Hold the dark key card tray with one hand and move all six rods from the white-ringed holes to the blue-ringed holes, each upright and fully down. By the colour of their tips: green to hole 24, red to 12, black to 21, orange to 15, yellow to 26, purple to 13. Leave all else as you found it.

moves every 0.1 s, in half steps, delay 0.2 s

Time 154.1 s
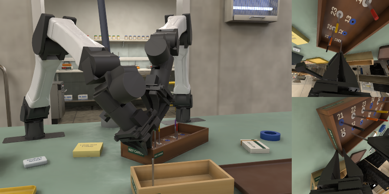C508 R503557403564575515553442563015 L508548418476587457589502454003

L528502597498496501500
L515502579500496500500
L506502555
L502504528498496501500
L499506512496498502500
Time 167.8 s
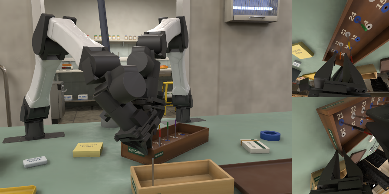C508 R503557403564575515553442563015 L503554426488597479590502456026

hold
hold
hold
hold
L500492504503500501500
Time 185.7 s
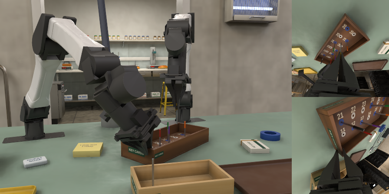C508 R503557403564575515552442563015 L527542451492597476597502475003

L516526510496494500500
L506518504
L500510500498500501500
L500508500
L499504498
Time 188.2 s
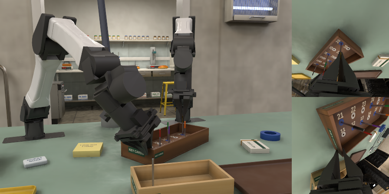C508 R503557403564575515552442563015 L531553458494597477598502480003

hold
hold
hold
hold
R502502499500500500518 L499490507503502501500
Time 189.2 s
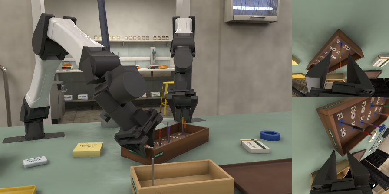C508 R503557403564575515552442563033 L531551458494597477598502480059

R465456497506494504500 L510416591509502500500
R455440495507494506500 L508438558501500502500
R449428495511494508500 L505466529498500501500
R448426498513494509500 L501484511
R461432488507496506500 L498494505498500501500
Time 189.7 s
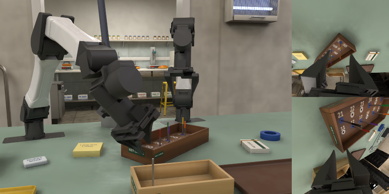C508 R500552400564575515553443563033 L533535469494597478598502479060

R479446479502498499500 L499496503
R490470483499500498500
R498486492
hold
R499500503502498499500
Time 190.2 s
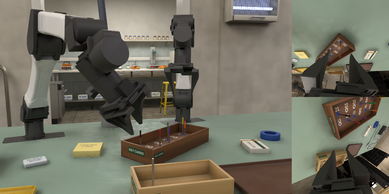C508 R495540395564576515553443563033 L533533470493597476598502479060

hold
hold
hold
R500502504
hold
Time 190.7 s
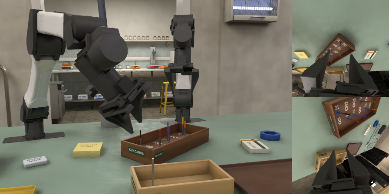C508 R495539394564575514553443563033 L533533470493597476598502479060

hold
hold
hold
hold
hold
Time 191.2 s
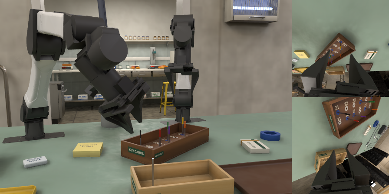C508 R495539394564575514553443563033 L533533470493597476598502479060

done
